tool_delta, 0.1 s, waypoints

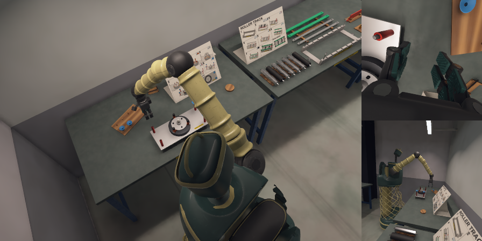R -361 1292 935, 1 100 1, -46 0 89, 54. Base. Camera 2289, -9 83 55, 99 11 0

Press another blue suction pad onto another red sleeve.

R582549525499500500500 B500500500
